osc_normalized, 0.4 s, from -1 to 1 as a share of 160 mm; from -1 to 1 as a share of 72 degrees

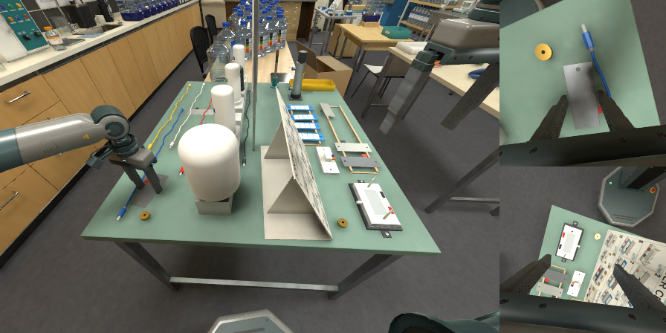R 415 -390 1124, 0 0 -100, 0 100 0, 128. L 591 280 814, 0 0 -100, 39 92 0, 62. Base. Camera 135 -11 1336, 70 -9 -71, -13 -99 0

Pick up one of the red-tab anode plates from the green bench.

[-0.002, -0.001, 0.000, 0.000, 0.000, 0.000, -1.00, 0.001, 0.000, -0.013, 0.000, 0.000, 0.000, 0.04, 0.000, 0.000, 0.000]
